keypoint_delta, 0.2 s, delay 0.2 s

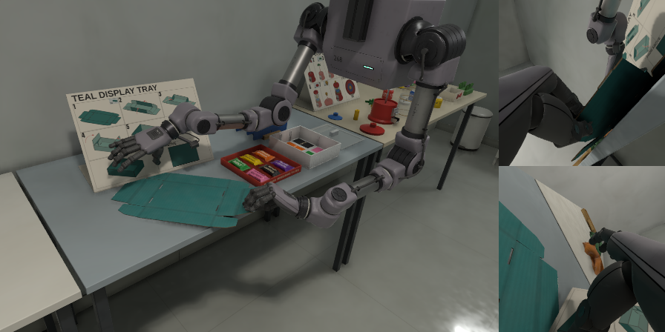R -308 545 925, -53 84 -5, -46 -34 -82, 96, tips 15 -38 107, 29 132 105, 5 133 105, -19 133 102, -45 125 82. L 31 586 817, -90 41 -14, 43 88 -19, 0, tips 15 -40 124, 21 -52 126, 5 -50 123, -11 -48 121, -28 -49 110. Base. Camera 1378, 3 49 87, 100 -6 0

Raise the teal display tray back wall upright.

R531508521560489549522544560t500500500i499500501m500500500r500500500l500500500 L500500500502504499498496500t504466483i498526487m500506497r500504498l500500500 B500500500
